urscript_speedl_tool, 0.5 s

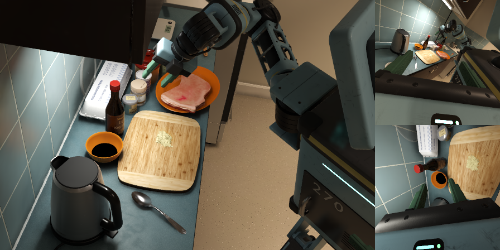R -4 722 958, -49 86 15, 87 48 9, 50. L 306 615 364, -50 7 87, 82 -27 50, 110. Camera 992, 8 68 73, 99 -12 0

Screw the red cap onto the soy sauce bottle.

halt
